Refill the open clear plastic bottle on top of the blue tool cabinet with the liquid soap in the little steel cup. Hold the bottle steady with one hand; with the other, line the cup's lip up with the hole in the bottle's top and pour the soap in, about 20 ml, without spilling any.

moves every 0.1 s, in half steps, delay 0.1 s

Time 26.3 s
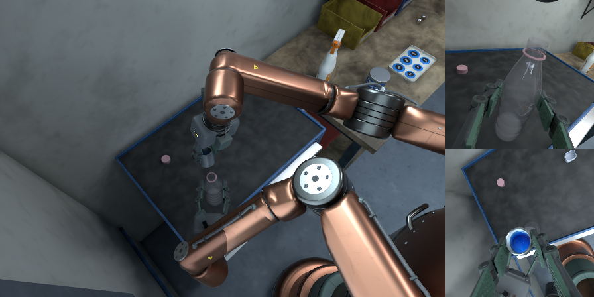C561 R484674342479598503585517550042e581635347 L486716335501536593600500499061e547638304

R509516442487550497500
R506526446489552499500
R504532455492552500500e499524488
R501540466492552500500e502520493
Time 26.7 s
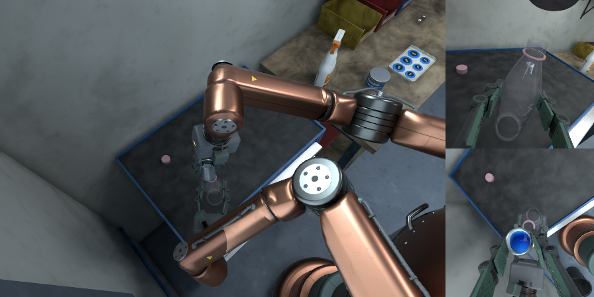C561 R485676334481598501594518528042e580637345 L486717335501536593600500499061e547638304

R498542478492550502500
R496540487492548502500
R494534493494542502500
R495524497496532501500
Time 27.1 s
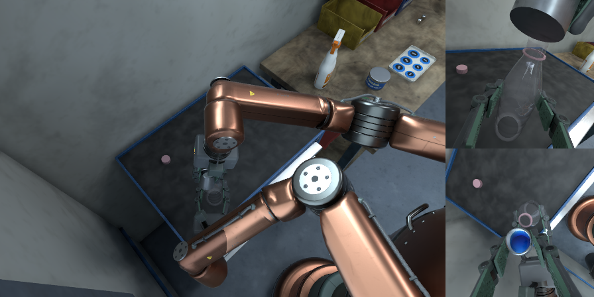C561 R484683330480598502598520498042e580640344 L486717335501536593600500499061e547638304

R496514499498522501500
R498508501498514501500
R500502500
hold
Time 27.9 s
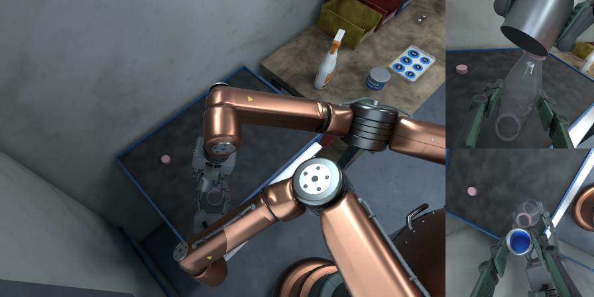C561 R484685330480598503597520485042e580642343 L486717335501536593600500499061e547638304

hold
hold
hold
R500500500495500504500
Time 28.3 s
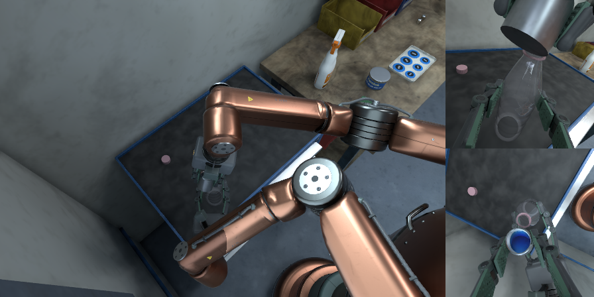C561 R484685330480598503597520485042e580642343 L486717335501536593600500499061e547638304

R501500502487500506500
R501500504480500510500
R501500504474500511500
R501498504473500514500
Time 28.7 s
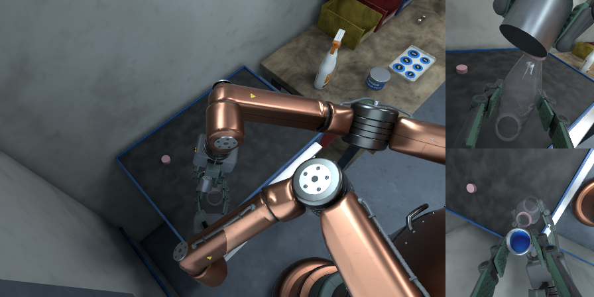C561 R484686330478597497596522484042e581644344 L486717335501536593600500499061e547638304

R501498504473500514500
R502498501476500511500
R503498503480500510500
R502498501482500509500
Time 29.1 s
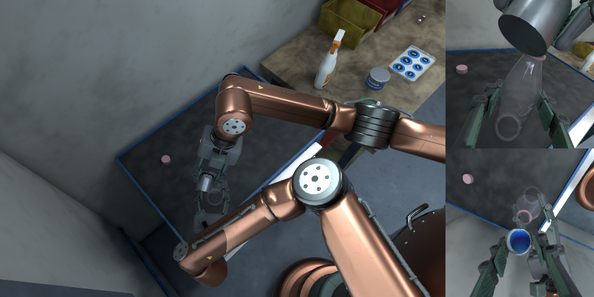C561 R484686330471594484595526481042e585649347 L486717335501536593600500499061e547638304

R501498504482500509500
R501498502482500509500
R501498504483500507500
R502498501483500507500
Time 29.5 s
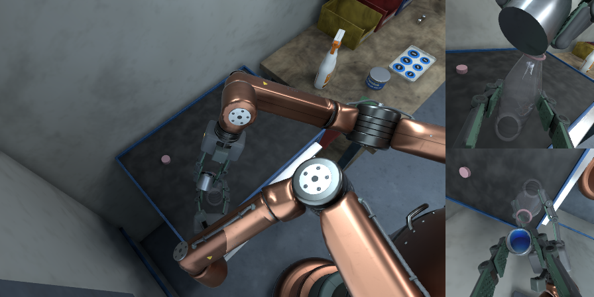C561 R484686331467591475593528478042e588653348 L486717335501536593600500499061e547638304

R502498501483500507500
R502500501482500509500
R502498501482500509500
R503498503482500509500
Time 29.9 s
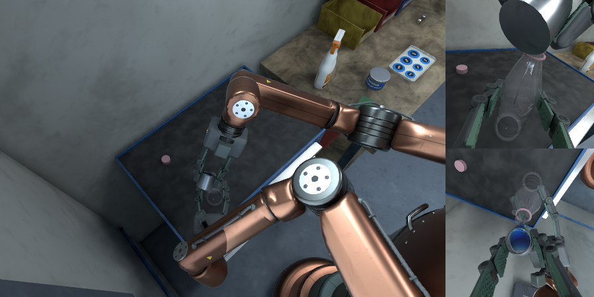C561 R484685331463587467592530476042e590656349 L486717335501536593600500499061e547638304

R503498503482500509500
R501498504484500509500
R501498502484500509500
R503500503483500507500
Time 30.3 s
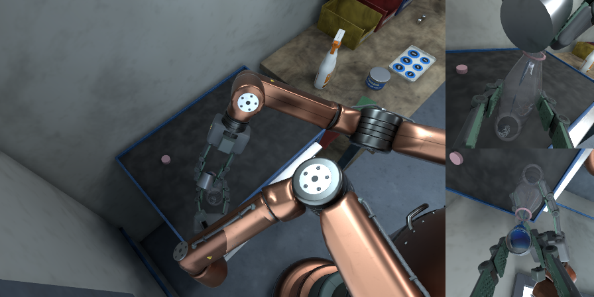C561 R484685331459582459591532473042e593659349 L486717335501536593600500499061e547638304

R503498503481500507500
R503498503481500507500
R503500503482500509500
R502500501482500509500
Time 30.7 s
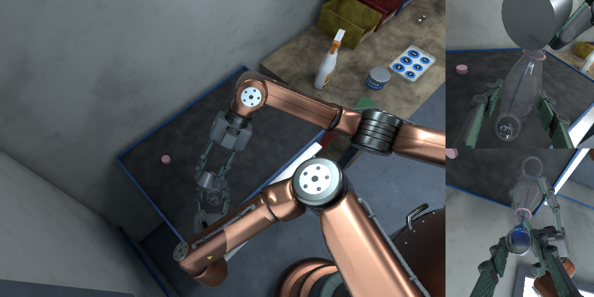C561 R485685332456576452590532470042e595662349 L486717335501536593600500499061e547638304

R503500503480500510500
R503498503478500510500
R503498503478500510500
R503498503476500511500
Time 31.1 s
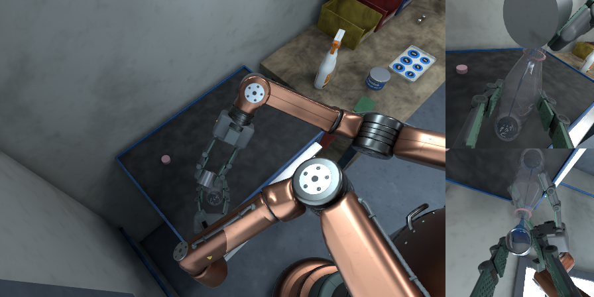C561 R485686332453570446588534467042e597665349 L486717335501536593600500499061e547638304

R504500505474500511500
R504500507470502512500
R504498507469502515500
R504500507467502515500
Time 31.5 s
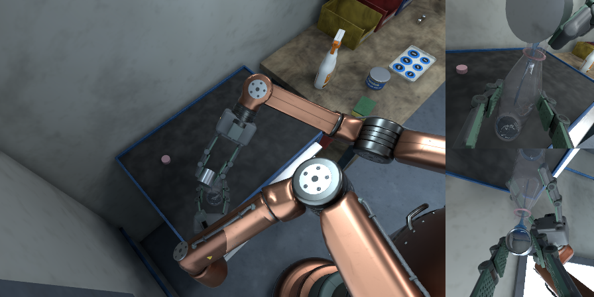C561 R485685333449559437586534463042e598669348 L486717335501536593600500499061e547638304

R504498507467500515500
R504498507469500515500
R504498507469500515500
R504498505471500514500
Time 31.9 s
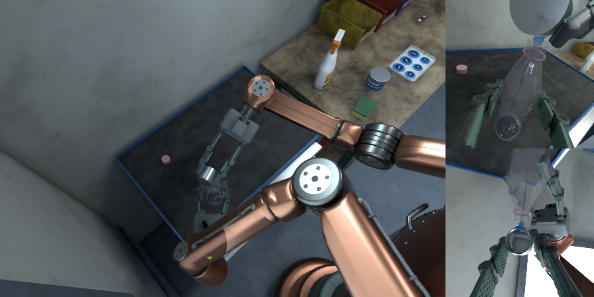C561 R486685335444541428583534456042e600673345 L486717335501536593600500499061e547638304

R504500505471500514500
R504500505474500511500
R504500505478500510500
R501498504482500509500
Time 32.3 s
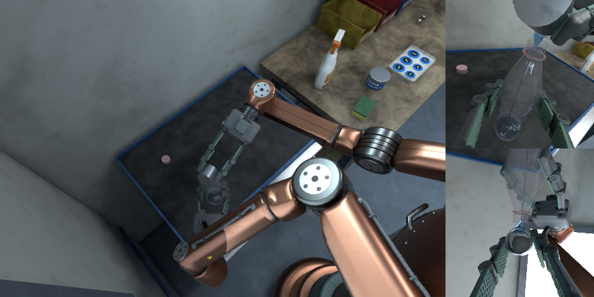C561 R486685335442526423581533451042e600674343 L486717335501536593600500499061e547638304

R501498502485500506500
R502498501487500506500
R502498501489500505500
R502500501489500505500
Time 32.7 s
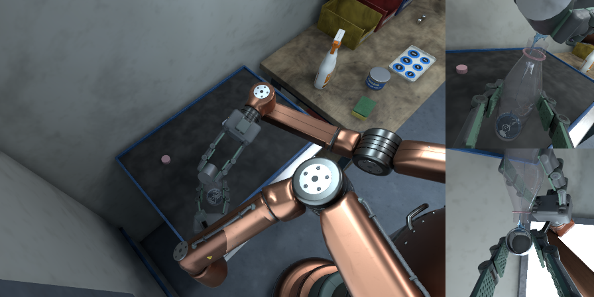C561 R486685336441518421579532448042e599675342 L486717335501536593600500499061e547638304

R502500501491500505500
R501500502491500505500
R501498502493500504500
R501498502493500504500
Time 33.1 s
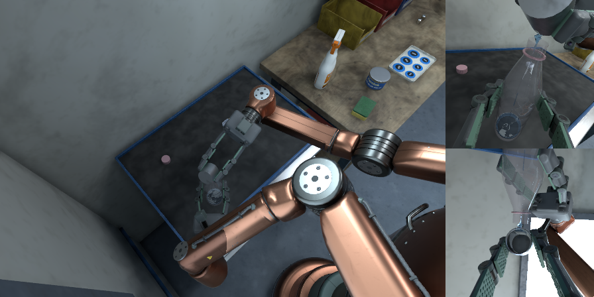C561 R487685336441512420579531447042e598675341 L486717335501536593600500499061e547638304

R502500501492500502500
R502500501492500502500
R502500501492500502500
R500500500493500504500
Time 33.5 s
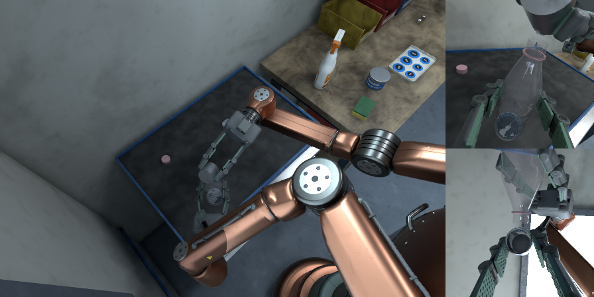C561 R487685337441508420578531446042e598674341 L486717335501536593600500499061e547638304

R500498500493500504500
hold
hold
hold
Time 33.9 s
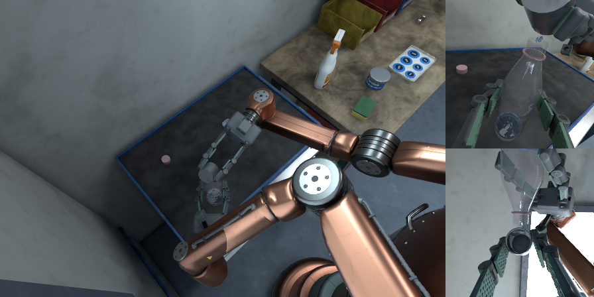C561 R487685337441504420578530444042e597674341 L486717335501536593600500499061e547638304

hold
hold
hold
hold
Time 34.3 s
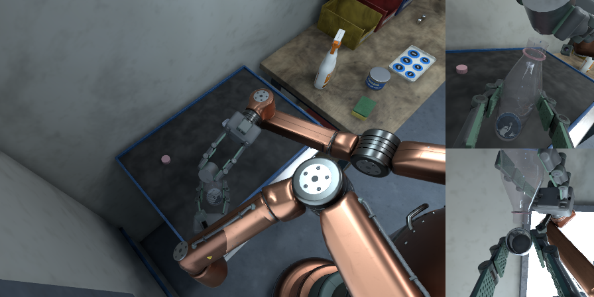C561 R487685337441504420578530444042e597674341 L486717335501536593600500499061e547638304

hold
hold
hold
hold
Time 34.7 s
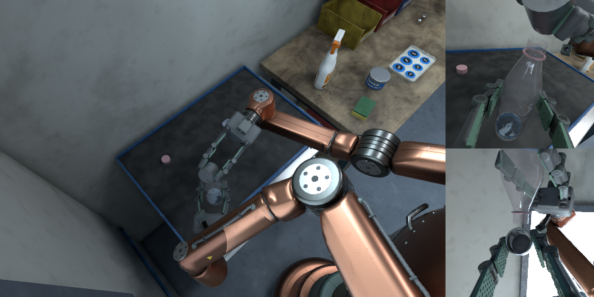C561 R487685337441504420578530444042e597674341 L486717335501536593600500499061e547638304

hold
hold
R502498499504500499500
R501498498509500495500
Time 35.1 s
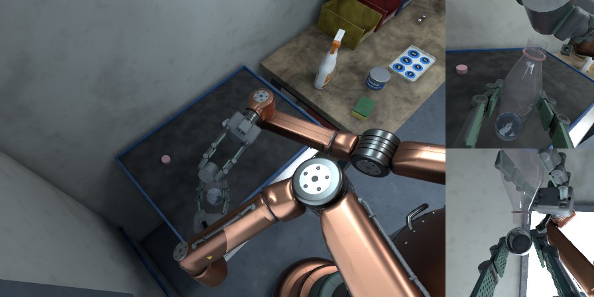C561 R487685337441504420578530444042e597674341 L486717335501536593600500499061e547638304

R498498494520500490500e510508499
R498496492531500485500
R495494491541500482500
R495494491546500479500
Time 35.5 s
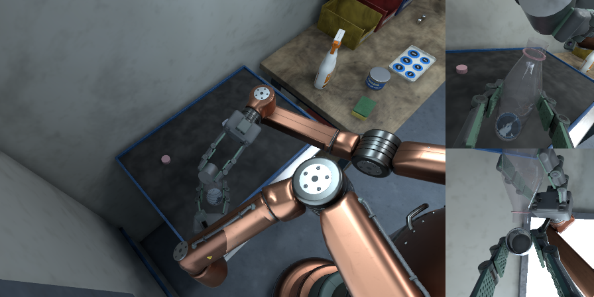C561 R487685336441512420579531447042e598675341 L486717335501536593600500499061e547638304

R495492491548500478500
R497492488548500478500
R497492488548500478500
R497494488548500478500
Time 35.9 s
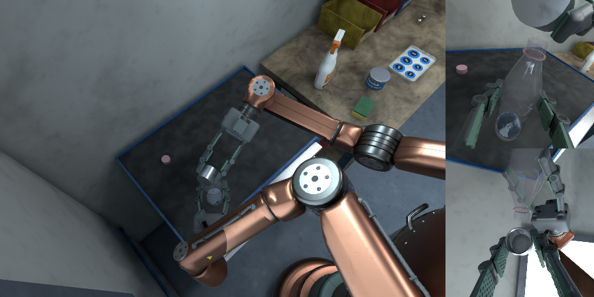C561 R486684335444541428583534456042e599673344 L486717335501536593600500499061e547638304

R495494489548500478500e483462519
R495494491548500478500e478456517
R495494489548500478500
R497494488548500478500
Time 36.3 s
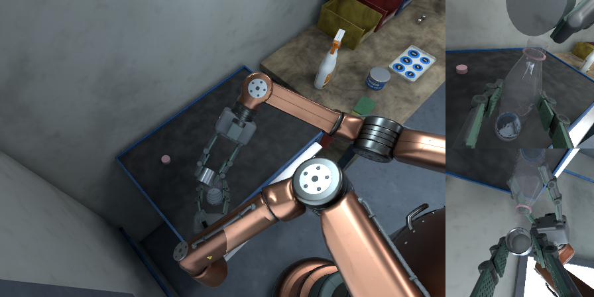C561 R485684333451564441587534464042e598668348 L486717335501536593600500499061e547638304

R497494488548498478500
R497492490548496478500
R500490494547488481500
R501486496543480484500
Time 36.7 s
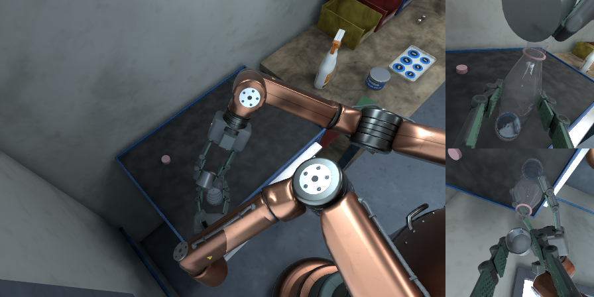C561 R484683331460582459591531473042e593660350 L486717335501536593600500499061e547638304

R503482497539472485500
R503478497538466487500
R504474501539464489500
R504470505537462492500
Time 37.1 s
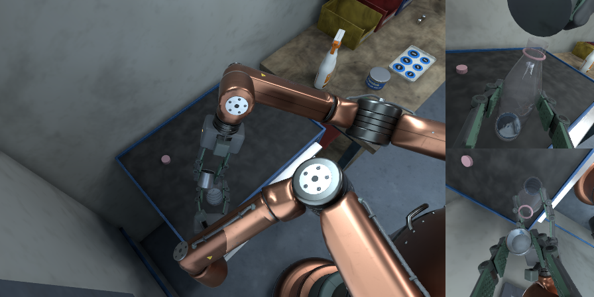C561 R485681331472592473596528493042e587648349 L486717335501536593600500499061e547638304

R503468512536462494500
R502470520534460497500
R500472529532460497500
R498478538533458499500
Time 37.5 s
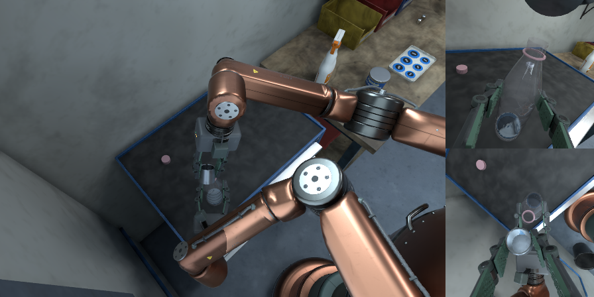C561 R485676332479597486596523517042e582639348 L486717335501536593600500499061e547638304

R496482545532458502500
R495488549530456504500
R494494554531456506500
R493502558529456506500e508496514 L500498500
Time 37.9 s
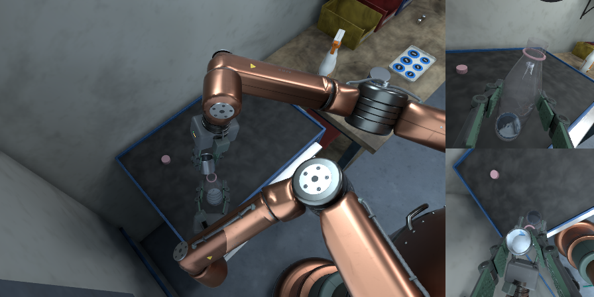C561 R484674339481598497589519542042e581632348 L486717335501536593600500499061e547638304

R493512558529456508500 L498490501
R493524558527456509500 L490480503500496500500
R495538555526456511500 L468472511500492500500
R498550551526456511500 L443470518500484500500
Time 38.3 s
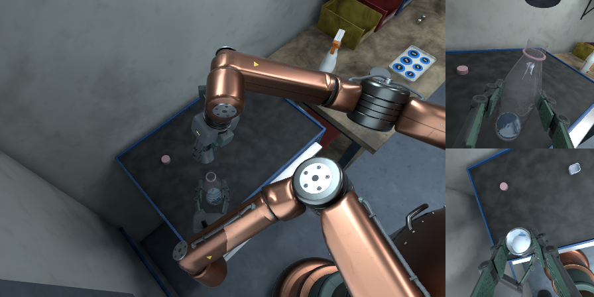C561 R483676348476597507576514564042e583632351 L485715335500536593600500500061e547637304

R500562544525456514500 L418476527500480500500
R500570537525456516500 L402484529500476500500
R500576531523454516500 L398494530500474500500
R501578527522454519500 L402500529500474500500
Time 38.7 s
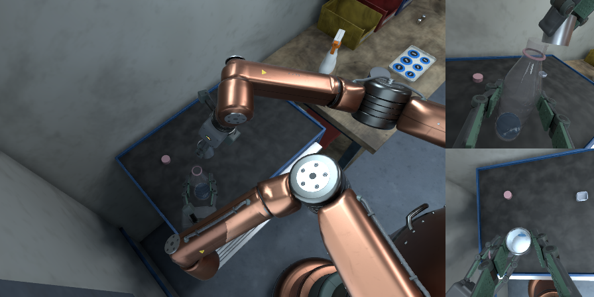C561 R483685355467594513558509581042e588639356 L474712339491536593600500510061e544634304

R503582524520454519500 L418508525500478500500
R504586522518454520500 L433514521499482502500e473500491
R503592520516454520500 L454520513498488501500e479506491
R505596517516454520500 L469522509500490500500e483510492
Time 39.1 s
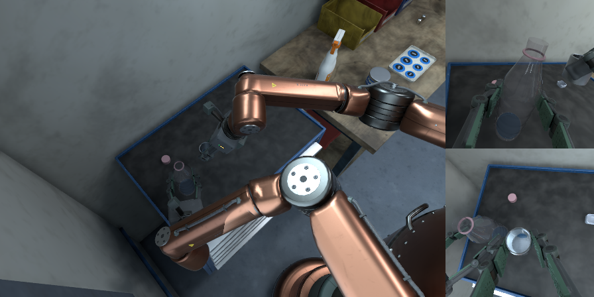C561 R483698359455588514536504593042e597648361 L461713343481536591598500520061e540634303

R504604515511452516500 L485520504500494500500e490510494
R506610515507450510500 L494516502
R506614513502456506500 L498508501
R503614510501464504500
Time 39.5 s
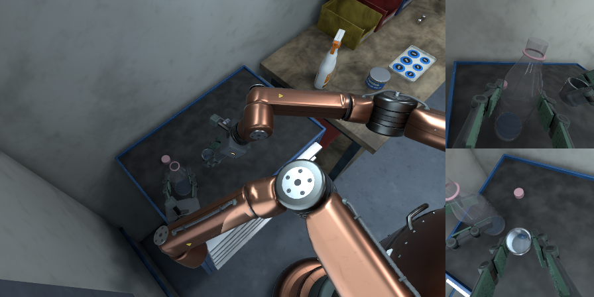C561 R483714361446584506512500599042e606659362 L458716344478536591597500523061e537635302

R502602506501476502500
R501584502
R502562499
R502546499
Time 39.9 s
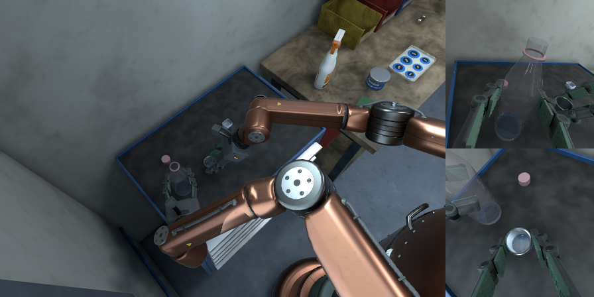C561 R484729362445583499498500600042e607665359 L458717344478536591597500524061e537636302

R502532499
R500520500
R502512499
hold
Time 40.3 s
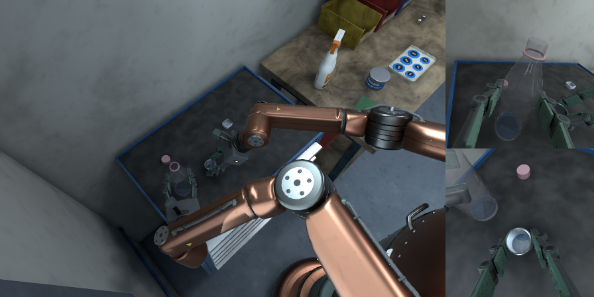C561 R484734362445583499498500600042e606667357 L458717344478536591597500524061e537636302

hold
hold
hold
R500498500
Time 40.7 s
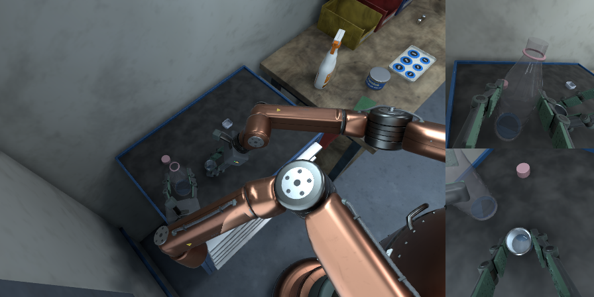C561 R484735362445583499498500600042e606668356 L458717344478536591597500524061e537636302

R500498500500500500523 L502500499500500500527
hold
hold
hold
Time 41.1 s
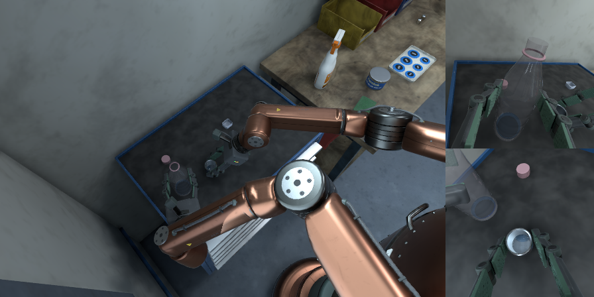C561 R484735362445583499498500600052e606668356 L458717344478536591597500524069e537636302

hold
hold
L499498498500500500540
R508490500e509506504 L503494489500500500540
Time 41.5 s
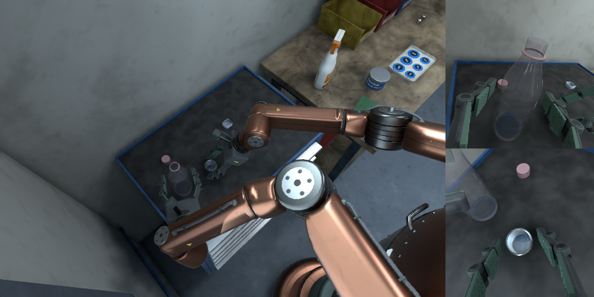C561 R484735362445583499498500600065e606668356 L458717344478536591597500524088e537636302

R516476500 L506488476500500500540
R532446502 L514476446500500500540
R544418502500500500524 L522462421500500500538
R552390502 L527450397
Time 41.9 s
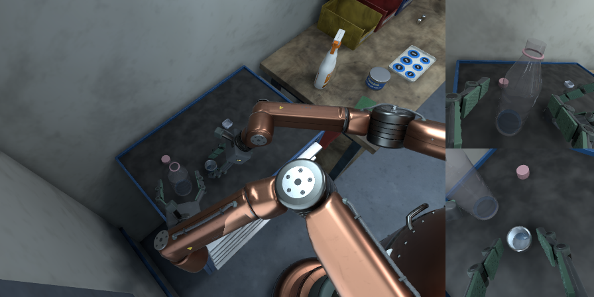C561 R486731362445583499498500600065e609668358 L459715340478536591597500524113e538635302

R554374501 L530438386
R548366501 L532434383
R541368499 L529434390
R533390499 L525442410
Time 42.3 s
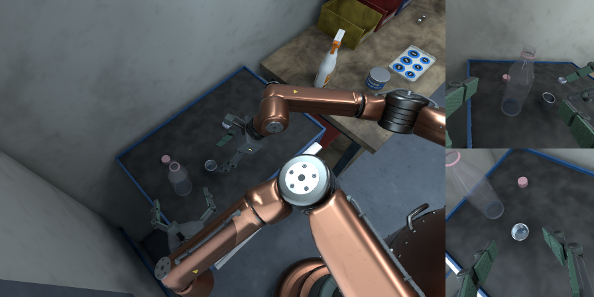C561 R494712362444583499498500600089e617663367 L463706323477536590597500524138e538632303

R522416498e510472522 L517454433
R514448498 L510470460e482488495
L505484480
hold
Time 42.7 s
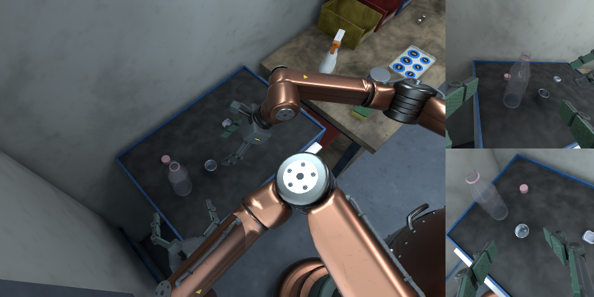C561 R498700362445583499498500600089e620658371 L466699313478536590597500524138e536629303

R500496500
hold
hold
hold
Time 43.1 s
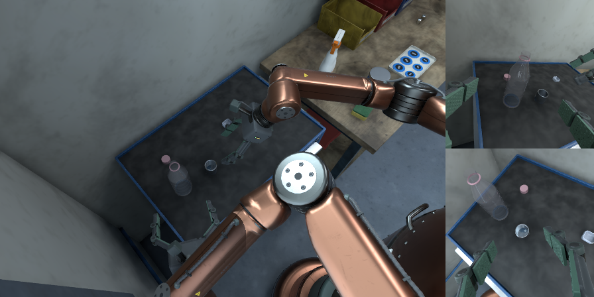C561 R498699362445583499498500600089e620658371 L466699312478536591597500524138e535628302

hold
hold
hold
hold
